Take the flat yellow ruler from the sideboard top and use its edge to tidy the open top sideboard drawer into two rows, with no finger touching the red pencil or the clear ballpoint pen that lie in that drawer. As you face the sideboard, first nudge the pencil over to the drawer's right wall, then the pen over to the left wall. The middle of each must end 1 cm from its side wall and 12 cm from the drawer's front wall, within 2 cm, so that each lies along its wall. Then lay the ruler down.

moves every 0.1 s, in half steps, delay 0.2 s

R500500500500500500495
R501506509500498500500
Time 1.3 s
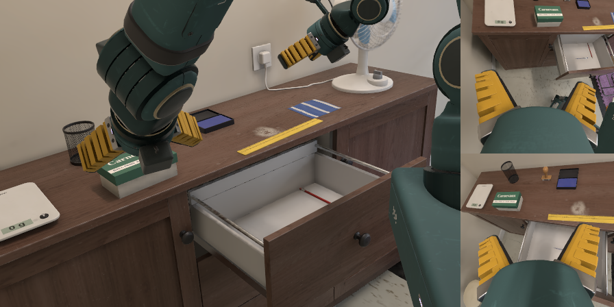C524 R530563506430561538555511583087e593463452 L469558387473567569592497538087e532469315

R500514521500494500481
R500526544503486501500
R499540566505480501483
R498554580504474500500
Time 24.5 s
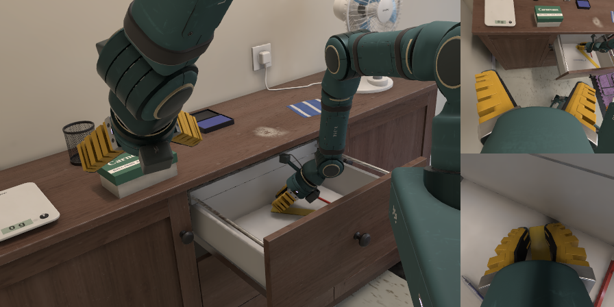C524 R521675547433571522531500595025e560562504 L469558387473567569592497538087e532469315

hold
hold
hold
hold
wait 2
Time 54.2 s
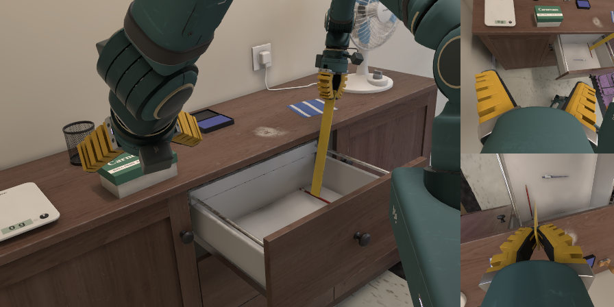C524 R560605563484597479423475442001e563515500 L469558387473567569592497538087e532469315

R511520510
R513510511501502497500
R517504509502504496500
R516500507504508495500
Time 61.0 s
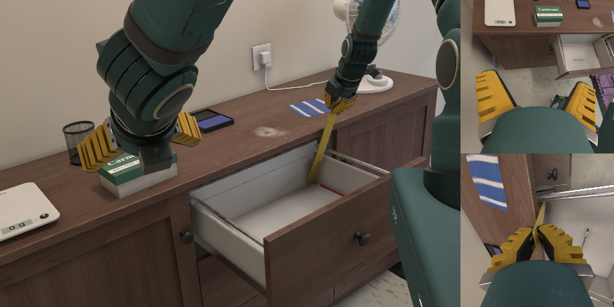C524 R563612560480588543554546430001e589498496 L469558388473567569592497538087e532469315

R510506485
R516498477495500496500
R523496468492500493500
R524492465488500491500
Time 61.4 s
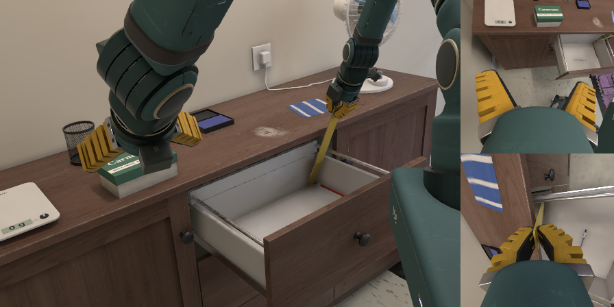C524 R564613557481589542555545430001e590497495 L469558388473567569592497538087e532469315

R525490464485500490500
R525488464485500490500
R523490468488500491500
R515492478490500492500
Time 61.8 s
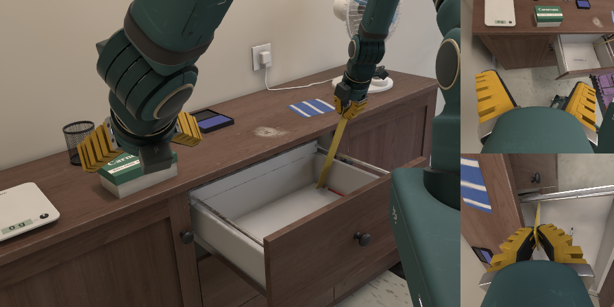C524 R570611549488594533558534426001e588492492 L469558388473567569592497538087e532469315

R508494486
R499488494
R491480496
R476472482500502500500
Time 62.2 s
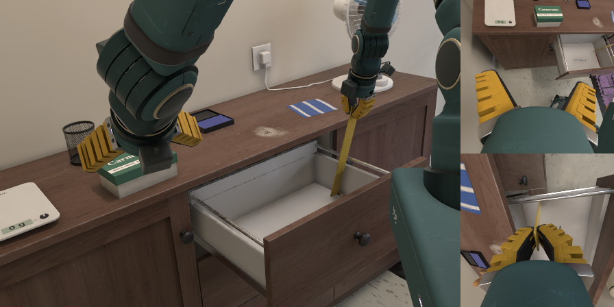C524 R573610545491595529559528424001e586490489 L469558388473567569592497538087e532469315

R462470462498504501500
R449472440498506501500
R441480423497506499500
R438488418497508499500
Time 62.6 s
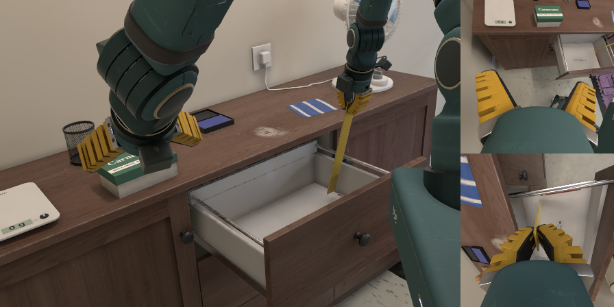C524 R567604540491595529557528423001e580483483 L469558388473567569592497539087e532469315

R440494421497508499500
R441504423496506500500
R444510424496506500500
R456510440
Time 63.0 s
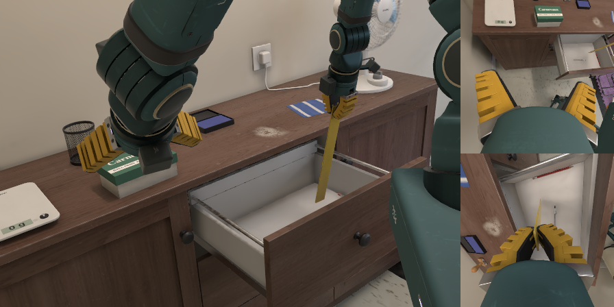C524 R554602522493596527553527419001e566478473 L469558388473567569592497538087e532469315

R470508460497502499500
R484506481
R493502492
R498500497
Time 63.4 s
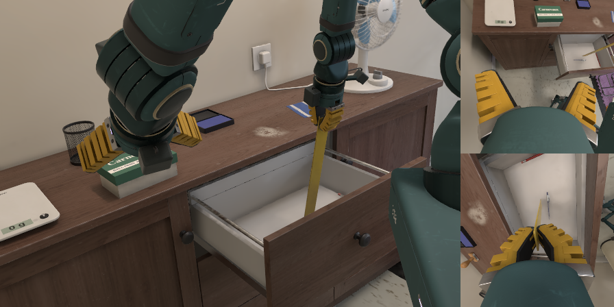C524 R546604511494597525551525417001e558478469 L469558387473567569592497538087e532469315

R499500498
hold
hold
R502508499
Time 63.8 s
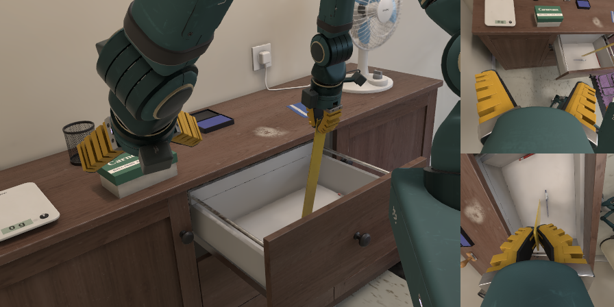C524 R545604510494597525551525417001e558478469 L469558387473567569592497538087e532469315

R502516496
R501524495
R502526492
R506518487500502500500
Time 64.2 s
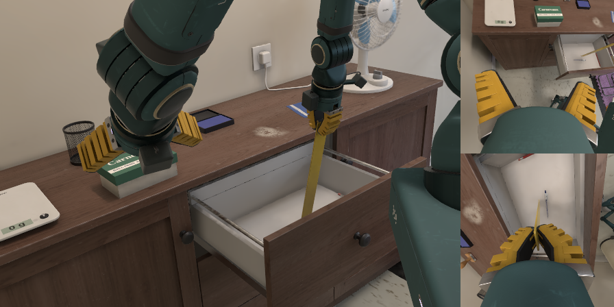C524 R545606510494597525551525417001e556480471 L469558387473567569592497538087e532469315

R509510483
R507504477497508499500
R505500474497516499500
R500500472499526498500
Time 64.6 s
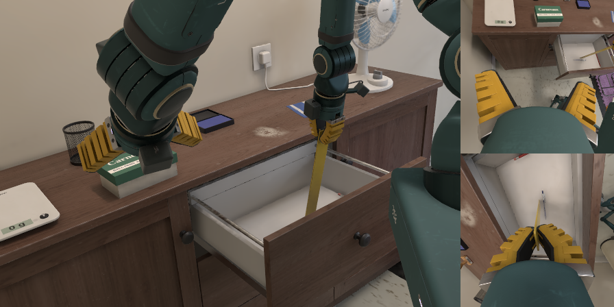C524 R547610507494597525549524417001e555481471 L469558387473567569592497538087e532469315

R496500473500532500500
R490500471500536500500
R488500472500538500500
R487500473500538500500
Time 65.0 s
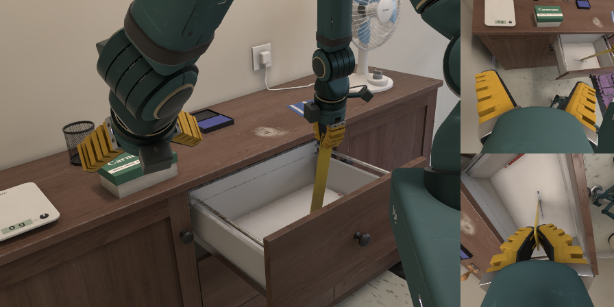C524 R547610501500597525531523408001e548481466 L469558387473567569592497538087e532469315

R485500474500538500500
R484500477500536500500
R482502478499536498500
R481500479500538500500
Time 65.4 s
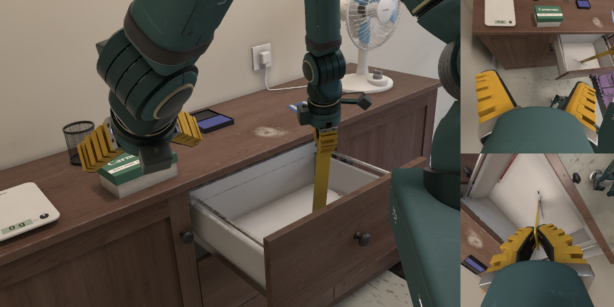C524 R544610495506597524504524403001e539482458 L469558388473567569592497539087e532469315

R476500479500538500500
R476500482500538500500
R477500484500538500500
R476500486500536500500
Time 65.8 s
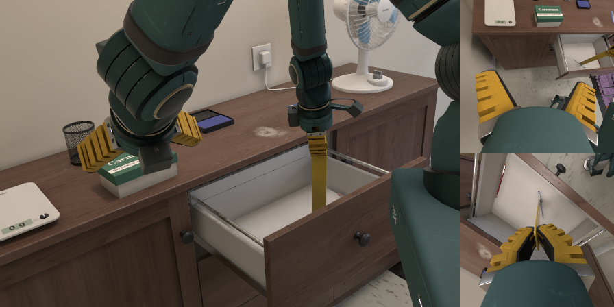C524 R539610491513597521477523406001e530484448 L469558387473567569592497539087e532469315

R474500487500536500500
R471500487500538500500
R472500488500538500500
R473500493500536500500
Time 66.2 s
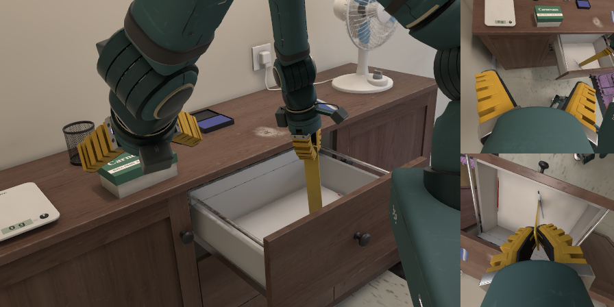C524 R534610488518597517451524416001e522489438 L469558388473567569592497539087e532469315

R472500496498538501500
R470500497498536501500
R471500498500538500500
R472502500500538500500
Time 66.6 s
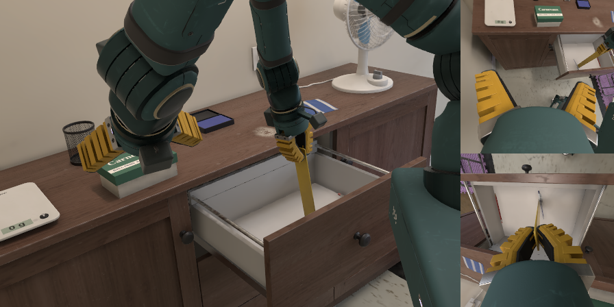C524 R528610486522597510430523433001e516494431 L469558387473567569592497539087e532469315

R471502503500536500500
R468500500500530500500
R463500496500524500500
R456500488500516500500
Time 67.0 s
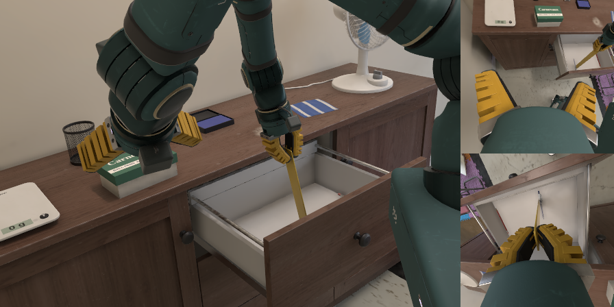C524 R521610486524597504414523454001e511500427 L469558388473567569592497539087e532469315

R451500484500508500500
R448500482
R447500480
R451498480499500503500
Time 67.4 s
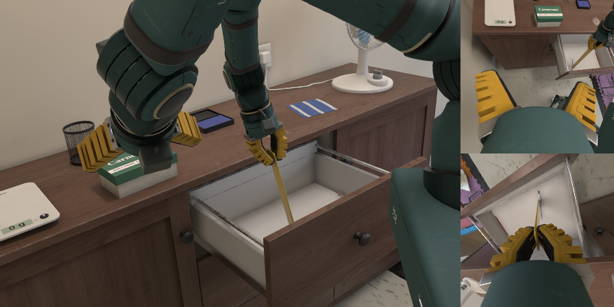C524 R512610483525597501410524464001e509504422 L469558387473567569592497538087e532469315

R459498485498500508500e497502488
R471496489495500512500e504490502
R483494494495500515500
R493494495494498517500
